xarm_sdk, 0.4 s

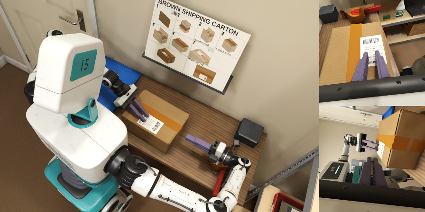R 384 -290 212, -10 99 -14, 1 -14 -99, 6. L 361 -50 152, 8 -77 -63, -99 -10 0, 20. Base. Camera -166 -428 1293, 46 27 -84, 62 -78 9
right.set_servo_cartesian([384.4, -290.3, 212.2, -98.0, 0.1, 5.5])
right.set_gripper_position(43)
left.set_servo_cartesian([361.3, -50.2, 151.9, -180.0, -50.7, -84.1])
left.set_gripper_position(136)
base.move(0.0, 0.0, 0.0)

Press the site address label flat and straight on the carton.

right.set_servo_cartesian([384.9, -290.2, 211.9, -98.0, 0.1, 5.5])
right.set_gripper_position(55)
left.set_servo_cartesian([358.3, -27.0, 147.1, -180.1, -49.8, -84.1])
